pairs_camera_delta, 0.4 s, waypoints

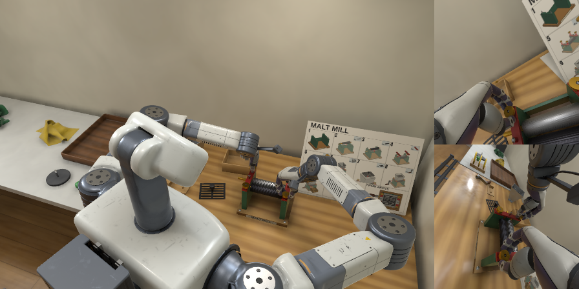R 248 177 1204, 4 78 63, -64 -46 61, 17, tips 14 31 124, 24 63 125, 6 63 125, -10 42 56, -22 42 51. L 142 87 1320, 3 78 63, -18 62 -76, 17, tips 15 -30 124, 24 -62 126, 6 -62 125, -10 -42 56, -22 -42 51. Base. Camera 1780, -3 -78 -63

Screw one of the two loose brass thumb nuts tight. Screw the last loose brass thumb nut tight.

R: rotation rx=+1.2 ry=+23.6 rz=+19.2 grip=-15 thumb thumb_x=+3 thumb_y=+20 thumb_z=-6 index index_x=-2 index_y=-9 index_z=-3 middle middle_x=+0 middle_y=-9 middle_z=-4 ring ring_x=+0 ring_y=+0 ring_z=+0 little little_x=+1 little_y=-1 little_z=+1 | L: rotation rx=+1.2 ry=+23.7 rz=+19.0 grip=-14 thumb thumb_x=+2 thumb_y=-19 thumb_z=-6 index index_x=-2 index_y=+11 index_z=-3 middle middle_x=-1 middle_y=+8 middle_z=-3 ring ring_x=+0 ring_y=-1 ring_z=-1 little little_x=+1 little_y=+1 little_z=+1 | base forward=+0 left=+0 turn_left=+0.0
